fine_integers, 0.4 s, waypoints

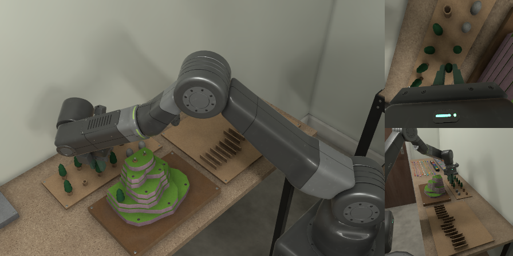R 651 311 44, 10 -17 -98, -86 -51 0, 18. Base. Camera -143 697 972, 53 -50 -68, -69 -72 -1
65081,31092,4411,26282,-15055,2662,1808,0,0,0

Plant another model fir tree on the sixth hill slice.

58504,30651,18103,27432,-13169,2794,1558,0,5,0
